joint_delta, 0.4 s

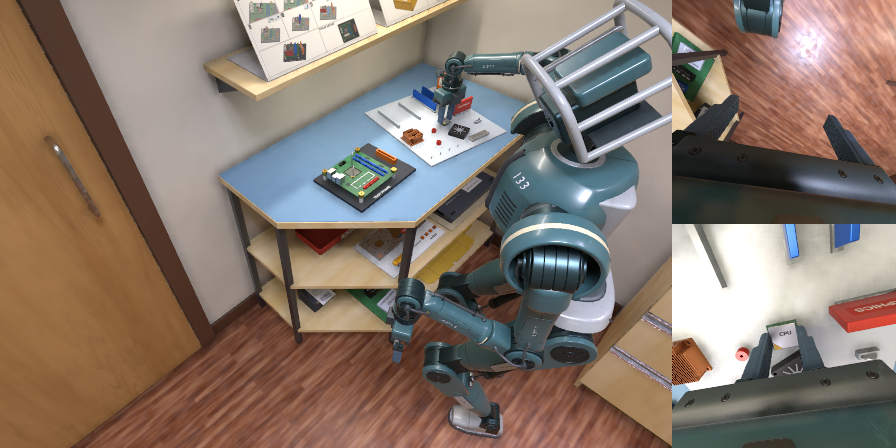R joints 59 99 -70 92 -86 79 33, 317 -595 835, 0 0 -100, -64 -77 0, 32. L joints -11 -2 1 126 -2 -115 -2, 290 229 670, 0 0 -100, 0 100 0, 110. Torso joints 303. Base. Camera 274 792 1697, 22 -65 -73, -95 -31 -2

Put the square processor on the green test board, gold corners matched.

R522475573573483593586494
